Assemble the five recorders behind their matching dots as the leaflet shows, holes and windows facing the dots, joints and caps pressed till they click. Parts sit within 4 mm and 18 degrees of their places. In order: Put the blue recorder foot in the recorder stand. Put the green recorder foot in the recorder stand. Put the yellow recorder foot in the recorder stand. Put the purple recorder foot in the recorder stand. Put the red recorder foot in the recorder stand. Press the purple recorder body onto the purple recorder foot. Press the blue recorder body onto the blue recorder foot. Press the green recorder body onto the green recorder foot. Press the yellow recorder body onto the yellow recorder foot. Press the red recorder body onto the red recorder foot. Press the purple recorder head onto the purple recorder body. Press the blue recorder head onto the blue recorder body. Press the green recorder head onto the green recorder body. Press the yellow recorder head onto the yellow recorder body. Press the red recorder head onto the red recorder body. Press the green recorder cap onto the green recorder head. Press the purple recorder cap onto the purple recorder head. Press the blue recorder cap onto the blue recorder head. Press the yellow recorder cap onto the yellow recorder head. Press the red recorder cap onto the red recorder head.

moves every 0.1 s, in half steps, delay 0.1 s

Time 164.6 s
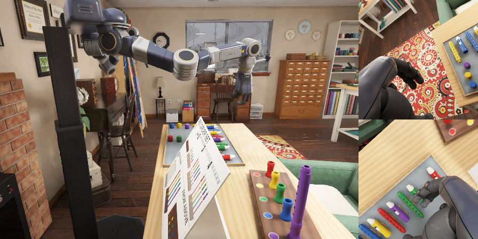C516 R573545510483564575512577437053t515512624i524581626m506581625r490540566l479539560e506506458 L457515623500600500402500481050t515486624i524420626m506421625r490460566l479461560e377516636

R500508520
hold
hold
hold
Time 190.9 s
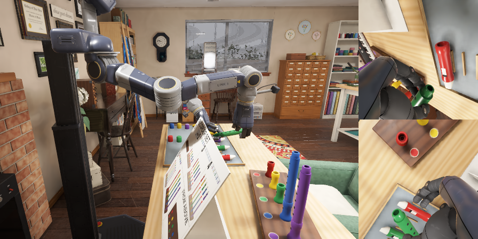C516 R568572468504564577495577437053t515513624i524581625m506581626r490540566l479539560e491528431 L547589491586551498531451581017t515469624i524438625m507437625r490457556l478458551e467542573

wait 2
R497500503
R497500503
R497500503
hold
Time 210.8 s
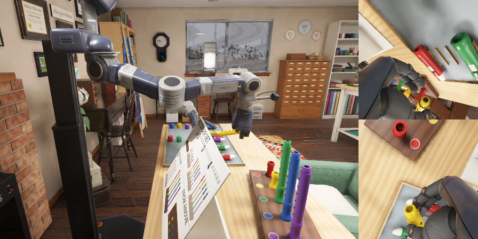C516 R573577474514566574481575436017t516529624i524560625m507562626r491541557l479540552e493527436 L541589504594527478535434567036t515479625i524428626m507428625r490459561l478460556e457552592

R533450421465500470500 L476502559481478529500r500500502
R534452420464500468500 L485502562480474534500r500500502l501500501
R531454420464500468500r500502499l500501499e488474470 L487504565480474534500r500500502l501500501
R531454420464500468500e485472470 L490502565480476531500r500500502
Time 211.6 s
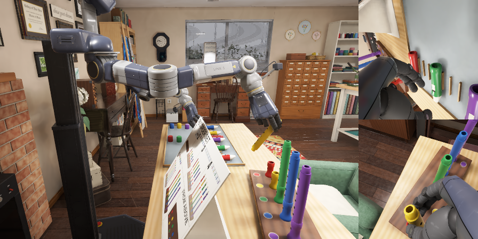C516 R589559436549581532507533406017t515529624i523560625m507561625r490543556l478542551e487516422 L534592532577564496528473592036t515479625i524428626m507428625r490459565l478461559e445557605

R521508438472500477500 L496510565480476531500
R512524463482500484500 L494514564480474534500
R503532486492500491500 L497520561481474532500
R497522497 L499528551482478528500
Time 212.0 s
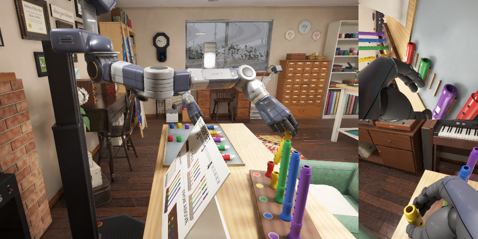C516 R595559422562577516511512401017t515529624i523560625m507561625r490543556l478542551e484518419 L532595546559581497514493599036t515479625i524428626m507428625r490460566l478461559e441558608

R497506500499502499500 L498532535484482524500e501498499
L497532520490488515500
L498528513497492508500
L497518506498498504500
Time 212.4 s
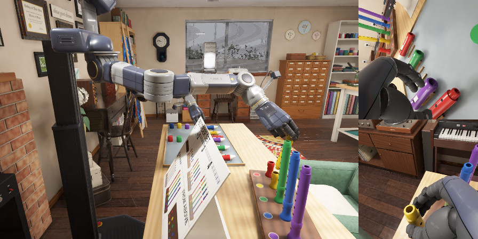C516 R596562421563576515511510401017t515529624i523560625m507561625r490543556l478542551e484520419 L532603554544590494500506600036t515479625i524428626m507428625r490460566l478461559e440558608

hold
hold
hold
R494502503497496503500 L497514500t500496500i500504500m500503500
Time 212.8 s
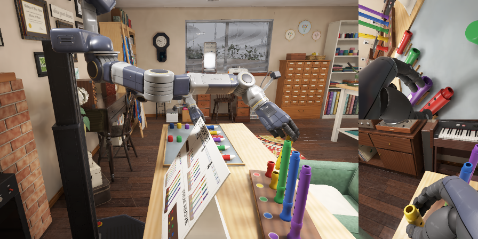C516 R595563421563576515511510401017t515529624i523560625m507561625r490543556l478542551e484520419 L532605554542590494499507600036t515479625i524428626m507428625r490460566l478461559e440559607

R493506504496494507500 L497530500501498499500t500492498i500504499m500503499r500500499
R494508503497496506500 L497536500t500497500i500503500m500502500r500499500
R497506503 L499536501r500500501
R499506501 L497528500r500500501
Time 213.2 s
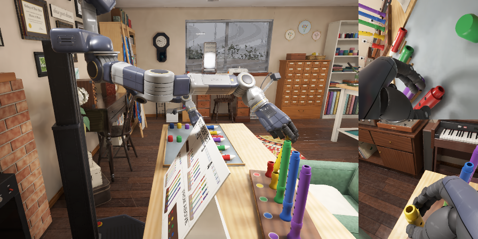C516 R595564422560579515513509401017t515529624i523560625m507561625r490543556l478542551e484520419 L532612554543590495498506600028t515474624i524431625m506431625r490459566l478461559e440560605

R500504500 L496518501
R500500500 L497508503
R497498503499500496500
R487500504497500489500
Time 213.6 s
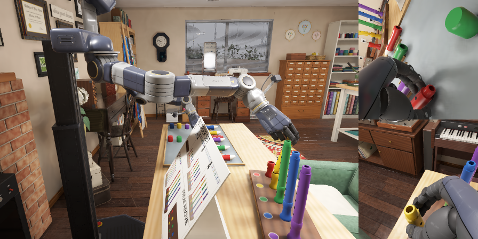C516 R595566421560578515513508401017t515529624i523560625m507561625r490543556l478542551e485521420 L532615554543590495498506600029t515475625i524431626m507431625r490460566l478461559e439562604

R474502505496500482500
R463504505495500477500e465518467
R460504508496500476500e464518468
R473502507498500483500
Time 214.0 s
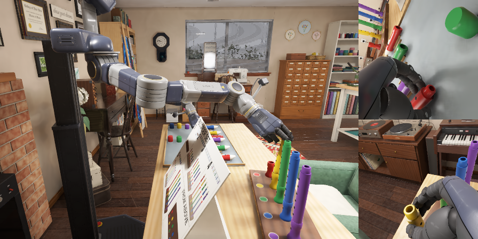C516 R590566422571570512514503401017t515529624i523560625m507561625r490543556l478542551e479524414 L532615554543590495498506600029t515475625i524431626m507431625r490460566l478461559e439562604

R489500505
hold
hold
hold
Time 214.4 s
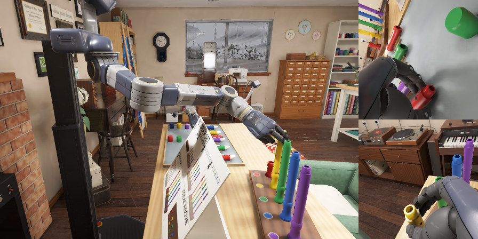C516 R588567423574566512514502401017t515529624i523560625m507561625r490543556l478542551e476525412 L532615554543590495498506600029t515475625i524431626m507431625r490460566l478461559e439562604

R497496500t501525492i499488496m499487494
R494498500500500497500t502529489i498486495m499485493 Lt500494500i500506500m500505500
R489504503499500493500m499484492
R486510505499500493500t502530488i497485494 L497500500t500494500i500507500m500505500
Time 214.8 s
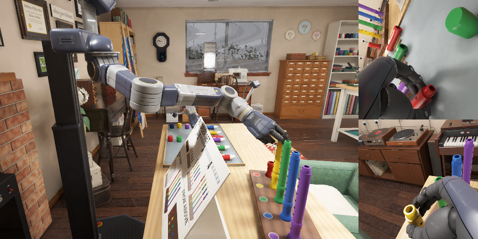C516 R588567423575565512514501401017t515529624i524560625m507561625r490543556l478542551e475526411 L532615554543590495498506600024t515472625i524435626m507433625r490460566l478461559e439562604

R490512504 L497502500t500499499i500502499m500505500
R496512501 Lm500505500
R499518501500500500500 Lt500491498i499506499m500502499r500500499
R500522503 L499500501t502479494i499511497m499506496r500500497l501499498
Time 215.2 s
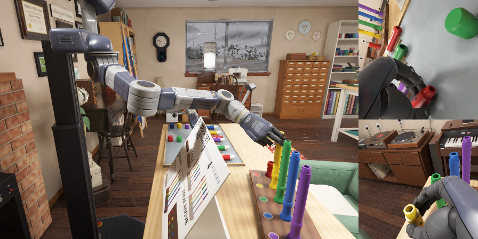C516 R587568423577562511514500401016t516529624i523560625m507561625r490543556l478542551e474528411 L532615554543590495498506600021t515473625i524437625m507437626r490460566l478461559e439562604

R499524501 L499498501t503469489i498515495m499511494
R500524500500500503500 L501494501t504467487i497517494m499514494r500500497l501500497
R500524500 L501488499t504470488i497516494m499513494r500500497l500500498
R499520501 L501476499t503477492i498513496m500510496r500500497l500500498
